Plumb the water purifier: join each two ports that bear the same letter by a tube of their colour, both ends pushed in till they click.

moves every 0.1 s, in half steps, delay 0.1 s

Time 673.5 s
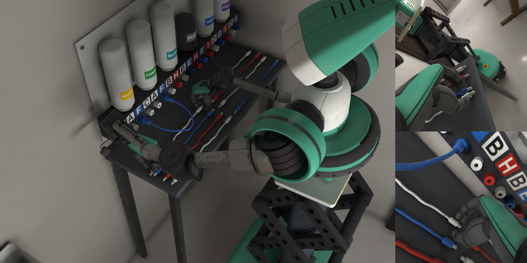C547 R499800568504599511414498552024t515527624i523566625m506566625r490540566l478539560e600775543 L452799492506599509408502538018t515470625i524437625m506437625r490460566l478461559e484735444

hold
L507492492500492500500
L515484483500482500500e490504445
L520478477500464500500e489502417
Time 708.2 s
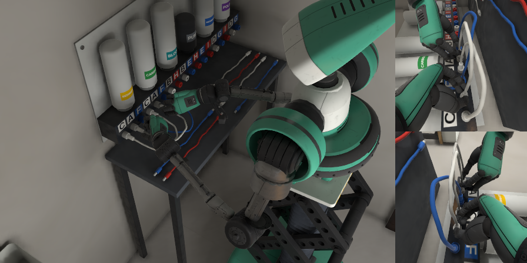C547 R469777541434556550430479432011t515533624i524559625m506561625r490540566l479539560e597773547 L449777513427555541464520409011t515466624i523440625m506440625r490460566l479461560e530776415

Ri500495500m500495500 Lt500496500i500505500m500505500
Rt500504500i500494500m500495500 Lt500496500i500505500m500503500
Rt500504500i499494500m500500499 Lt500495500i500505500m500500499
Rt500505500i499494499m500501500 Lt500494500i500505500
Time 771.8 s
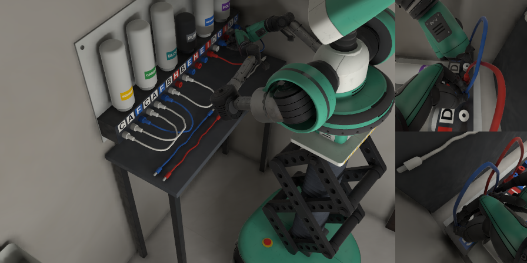C547 R550779664460532586429549449003t516536625i525553626m506557625r490540566l479539560e643773583 L529776638434556550466537414000t516461625i525445627m506450624r490459564l479460557e521747515

R491504507t500512496i498494498m500496498
R489502511t503532485i494483493m499485493r500501498l500500498
R481502518t505545473i492476488m498479488r500500497
R476500524t504540478i492480490m499483491r500500497l501500497
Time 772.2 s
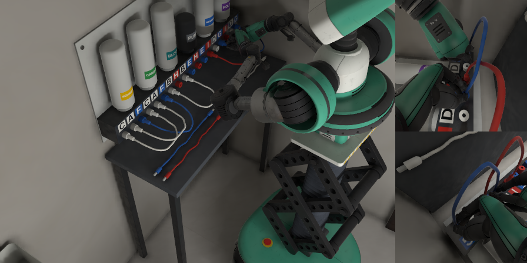C547 R550779664460532586429549449000t518539625i527551626m506549622r490540565l478540559e642773583 L529776638434556550466537414000t516461625i525445627m506450624r490459564l479460557e521747515

R472502522t502536481i490480491m500495498r500500497 L472508507
R467500523t502529486i492481492m500503503r500500497l501501498
R468500527t501523490i493483494m500505504l500500498
R469500529t500518493i494486495m501507505r500501498l500501498
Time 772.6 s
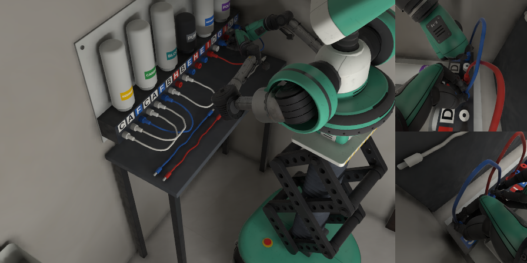C547 R550779666461533586429549449000t518542624i527552626m505540618r490540561l479540556e641772585 L529776638433556550466537413000t516461625i525445627m506450624r490459564l479460557e521747515

R466500524t499513495i495489496m501508504l500500499
R461500515t499508498i496492497m501509505r500501501l500500501
R469502512e483500501 L473510508
R482506509t499508498r500500502l500499502e492502496
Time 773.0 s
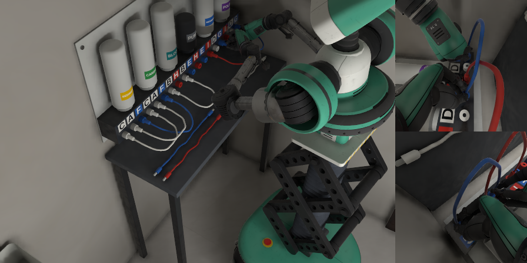C547 R549778666461533586429550449000t516540625i526551626m506546621r490541561l479540555e640772586 L529776638433556550466537413000t516461625i525445627m506450624r490459564l479460557e521747515

R485504510i497494498
Rr500500501
hold
hold
R487494505 L474504505
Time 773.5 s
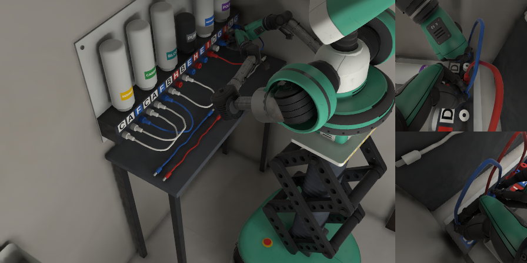C547 R549778666461532586429549449000t516540625i525551626m506547622r490541562l478539557e640772585 L529776638434556550466537414000t516461625i525445627m506450624r490459564l479460557e521747515

R493484501498500501500t500504498i499499499m501507503r500500501l501500501 L478498502t500495498i498504498m500496500
R502466493494506502500t499495499i500507500m501513503r499500502l500500502 L486486495499494498500t499504499i500495499m501489501r500500502l500501501
R516454482488514507500t499489500i499513500m500517503r500499503l500500502 L496474488499490496500t499511499i499490499m501486501l500500502
R536452462479526512500t499488500i498512499r500500502l500500502 L507468474499482488500t499513500i499489499m500488501r500500502l500500502e497496500
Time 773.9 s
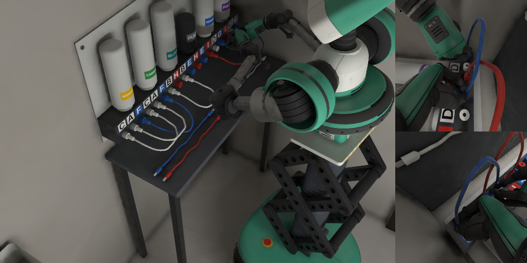C547 R550777666462535586429548449000t516540624i526555627m506553624r490541563l479539558e641772585 L529776638434557549467537413001t516461624i525443627m506446624r490459564l479460558e520747515

R557460440471536515500i496505497r500500502e504524446 L524470453500474480500t500509501i498493499l500500501e503506498
R578480434464542516500i498503499m500502500 L529476434499466473500t500503500i499498499
R583492437461546518500i499500500e530520441 L528486425497462470500
R583496440460546516500e536514446 L521494420495462468500i500501500
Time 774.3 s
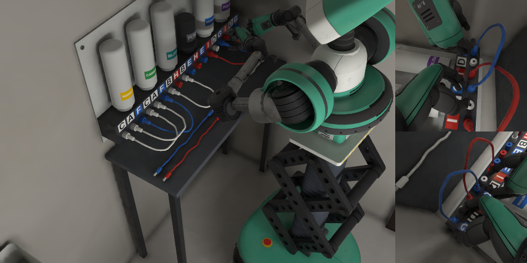C547 R560770656477547585415533459022t515529624i524567625m506565626r490541566l479539559e641776576 L532770629434565538487539409024t515472625i523433625m506434625r490460566l479461559e520748514

R580502440460546516500e544508453 L515496415495462468500
R576516441460548516500i501499500e550504451 L505506409497460467500
R570536443460548516500e565496454 L500518409497460467500
R560556453460548516500e562494449 L494534411497460467500
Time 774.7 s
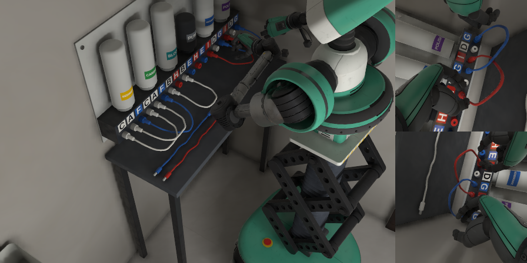C547 R577771644496568573402513482022t515528624i523566625m506566626r490541566l479539560e650778566 L535770612443580520519536409023t515472624i523434625m506434625r490460566l479461559e522754509

R550572463460546516500e552492449 L486546414495460468500
R530586479460546516500e532494460 L480554419495460468500
R509592493460546516500e523494487 L475558426495460468500
R486586511460546516500e493502511 L467562435494460467500
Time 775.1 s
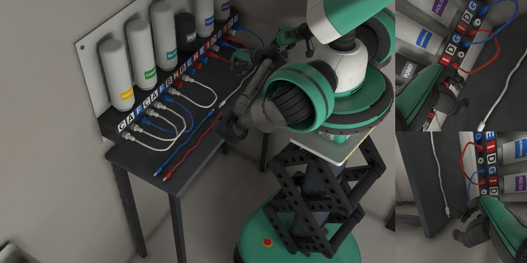C547 R588785635507586551401500513022t515528624i524565625m506566626r490541566l479539560e661776556 L534779594460591505550527418023t515472624i523434625m506434625r490460566l479461559e524762499

R468574527461544518500e468508530 L462564446495462468500
R443546547462544517500e435510556 L461564457497462470500
R423524558465540514500e415506569 L464564467498466471500
R425506556476530511500e422498569 L470550481498476478500
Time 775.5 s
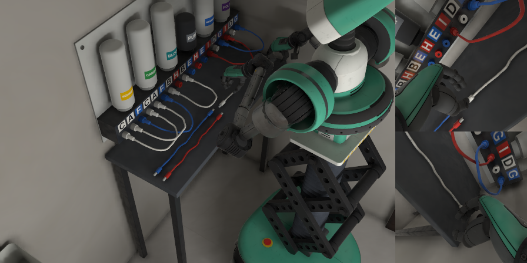C547 R582801639508597522410497544022t515528624i524565625m506566626r490541566l479539560e655777562 L528792583481598495574511434023t515472624i523434625m506434625r490460566l479461559e527767490

R439502542486516508500 L478534494499486488500
R467498523495506504500 L487516500
R486496508
Ri499501500 L500498500500500500500
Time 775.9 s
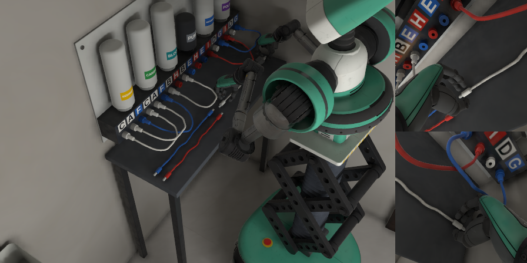C547 R570802647505599509417499556022t515528624i524565625m506566626r490541566l479539560e643777572 L523800580492599492583502444023t515472624i523434625m506434625r490460566l479461559e528768487

hold
R500500500
hold
R498500501m501500499 L498500501
R493504508 L493506508
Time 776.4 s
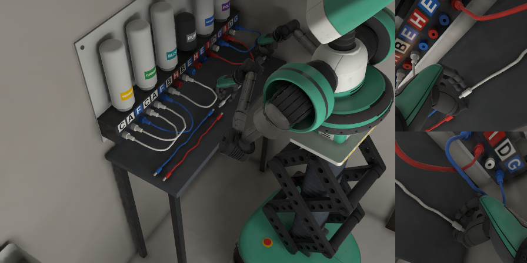C547 R570802647504599510417498556023t515528624i523566625m506566626r490541566l479539560e643777572 L523800580492599492583502444023t515472624i523434625m506434625r490460566l479461559e528768488

R489510511i500499500 L487512513
R489516511m500501500 L487518510
R492520506i501499500 L494520505
R497520502 L497522500
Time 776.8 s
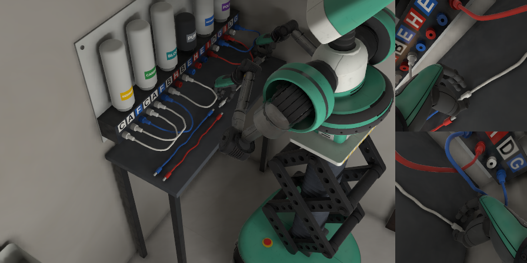C547 R568804649505599510417498556022t515528624i523566625m507566625r490541566l479539560e642777573 L521802582492599492583502444023t515472624i523434625m506434625r490460566l479461559e528768488

R500518500m500500501 L500520500
R500514500 L500514500
R500510500 L500508500
Ri500501500m499500500 L500504500
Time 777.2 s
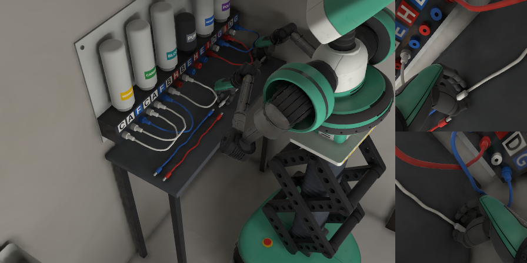C547 R568807649504599510417498556022t515528624i524565625m507566625r490541566l479539560e642777573 L521806582492599492583502444023t515472624i523434625m506434625r490460566l479461559e529769488

hold
hold
Rt501503501i500496501m500495500 Lt500496500i500505500m500505500
hold
Rt501504500i500495500m500495500 Lm500505500
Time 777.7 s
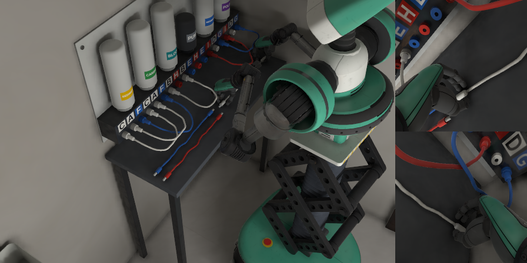C547 R568807649504599510417498556021t514528624i524565625m506565626r490541566l479539560e642777573 L521806582492599493583502444022t515471624i523434625m506435625r490460566l479461559e529769488

Rt500507499i500492499m500494499 Lt500497500i500506500m500505500
Ri500492499m500495500 Lt500497500i500506500m500505500
Rt500505500i500492499m500495500 Lt500497500i500506499m500505500
Rt500499500i499492499m500501500 Lt500501500i500507499m501500500
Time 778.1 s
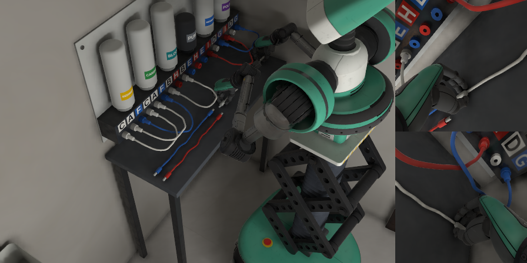C547 R567807650504599510417497556011t515533624i524560626m506558625r490541566l479539560e642777573 L521806582492599493583503444012t515467624i524439626m506441626r490460566l479461559e529769488

Ri499493499m500501499 Li500506499
Rt501504499i499497499m500496499 Lt500497500i500501500m500503499
Rt501514496i498494497m500492497r500500498l500500498 Lt501487496i499503498m499507497r500500498l500500499
Rt502521493i498490496m499489496r500500497l501500497 Lt502479493i498506497m499510496r500500497l501500497
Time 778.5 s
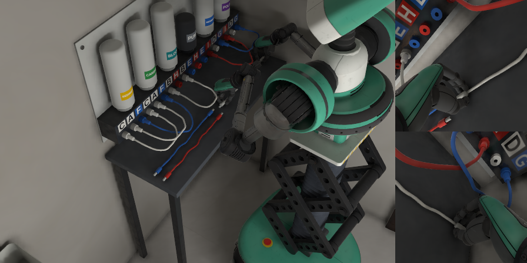C547 R567807650503599510417497556010t515532624i524556626m506558625r490541566l479539560e642777573 L521806582492599493583503444010t515468624i524444626m507442626r490460566l479461559e529769488

Rt502523492i498489496m499489495 Lt503478491i498508496m499510495
R504504499i498489496r500500497l501501497 L500498500t502479492i498510496m499511495r500500497l501499497
R505492496r500500497 L502486499r500500497
R514470492m499488495l500500498 L508464494l500500498
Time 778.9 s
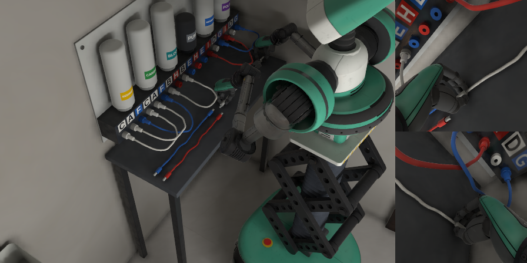C547 R567807649504599510417497556006t515535624i524556626m506557626r490540563l479539556e642777573 L521806582492599493583502444006t515465624i524444625m506443625r490460563l479460556e529769488

R523442484r500500497l500500498 L520438487r500500497l500500498
R528434481 L528432481e492494503
R525442483i497488495r500501497l500501498 L526442482r500499497l500499498
R517462489 L516464488
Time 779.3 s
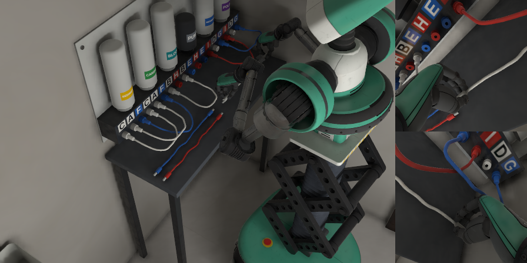C547 R571798647504599510417498556006t515535624i524556626m506557626r490540559l479540554e644777572 L525796580492599493583502444006t515465624i524444625m506443625r490460559l479460554e528768488

R508482497 L508484497
Rm500488494r500501498l500501498 Lr500499498l500499498
hold
hold
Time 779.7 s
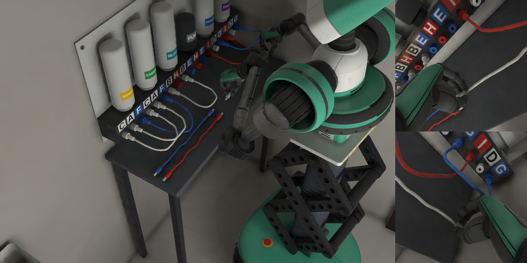C547 R573793646505599510417498556006t515535624i524555626m506557626r490541557l478541552e645776573 L527791578492599493583502444006t515465624i524444625m506443625r490459557l478459552e528768489

Rr499501499 Lr499499499
hold
R502498499
R503496498
R505496496
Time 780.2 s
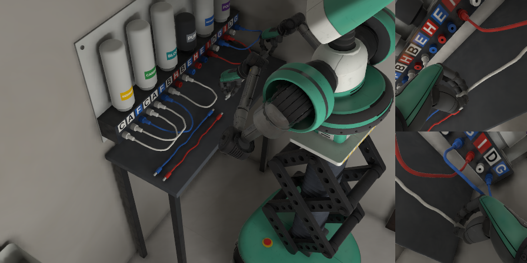C547 R573793646505599510417498556006t515535624i524555626m507557626r490543556l478542551e645776573 L527791578492599492583502444006t515465624i524444625m506443625r490458556l478458551e528768489

hold
hold
hold
R517494492499488496500 L519494492501512502500
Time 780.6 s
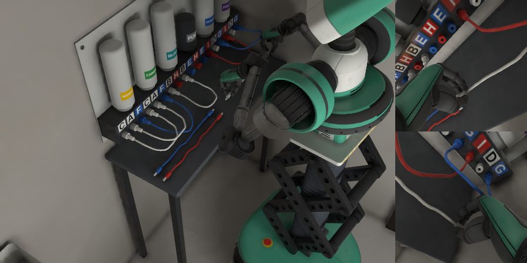C547 R574793645505599510417498556006t515535624i524555626m507557626r490543556l478542551e646777573 L527791578492599492583502444006t515465624i524444625m506443625r490458556l478458551e528768489

R533486484501474492500 L540486486503526500500
R545470467503456490500 L556470477506542501500
R543454454503444488500 L556454471507554502500
R525432455502438486500 L545432480508562501500
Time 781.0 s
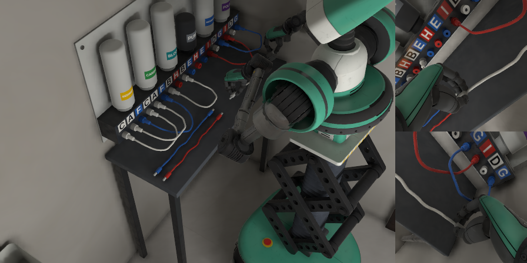C547 R579790642507599512409502542006t515535624i524555626m507557626r490543556l478542551e652775574 L533789576491599496573504431006t515465624i524444625m506443625r490458556l478458551e527768485

R504420464502442486500e502474564 L526422495508558501500e456474483
R495442481500462490500e490482549 L511442504506538501500
R495476494499482496500 L502476503
R500496500499496498500
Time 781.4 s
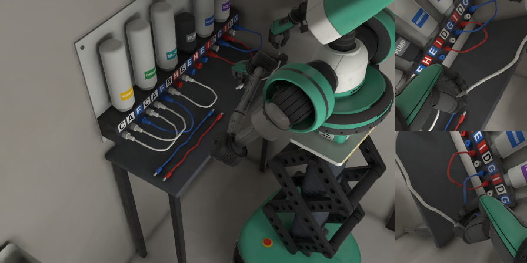C547 R582777635510598517401509506006t515535624i524555626m507557626r490543556l478542551e655771583 L540776574489599505543509410006t515465624i524444625m506443625r490458556l478458551e519764480

L500498500500500500500
hold
hold
R497500500
